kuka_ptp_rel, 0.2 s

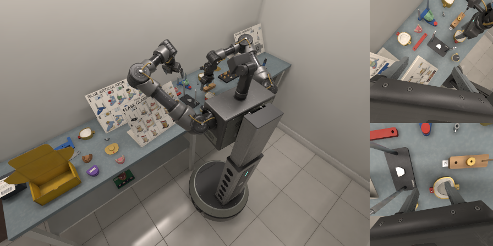R joints 112 21 -110 111 -69 5 -16, 517 -136 122, 16 5 -99, 27 -96 0, 65. L joints 130 32 -98 107 -68 27 -61, 519 134 344, 23 -33 -91, -82 -57 0, 110. Torso joints 708. Base. Camera -437 653 1102, 55 -35 -76, -53 -85 0

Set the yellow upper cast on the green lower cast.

R: PTP_REL {A1 -0.01, A2 -3.26, A3 1.44, A4 5.81, A5 -1.01, A6 1.36, A7 15.95}
L: PTP_REL {A1 0.01, A2 -0.11, A3 -0.01, A4 -0.14, A5 -0.02, A6 0.05, A7 -0.04}
